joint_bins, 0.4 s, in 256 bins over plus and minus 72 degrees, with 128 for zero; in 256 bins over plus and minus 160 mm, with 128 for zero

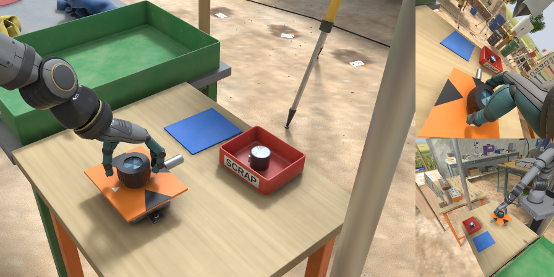R joints -58 13 -42 127 -34 13 59, 464 96 71, -2 0 -100, 99 -15 -2, 64, tips 13 1 105, 18 78 105, 3 78 105. Torso joints 512. Base. Camera 332 -520 616, 32 72 -61, 92 -40 1

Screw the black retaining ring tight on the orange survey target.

202 125 197 129 173 123 54 205 128 128 128 128 128 128 128 128 128 128 128 128 128
